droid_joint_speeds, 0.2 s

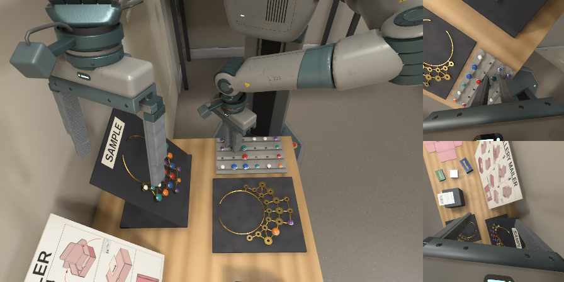R joints 102 0 -67 42 71 -103 38, 809 -31 352, 25 0 -97, 0 -100 0, 128. L joints 102 18 -117 116 90 -65 70, 489 37 32, 0 0 -100, -43 -90 0, 24. Torso joints 708. Base. Camera 961 211 697, -55 -28 -79, -40 91 -5

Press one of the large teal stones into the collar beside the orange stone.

[0.00, 0.00, 0.00, 0.00, 0.00, 0.00, 0.00, 0.00, 0.00, 0.00, 0.00, 0.00, 0.00, 0.00, 0.00, 0.81, 0.000, 0.000, 0.000, 0.00]
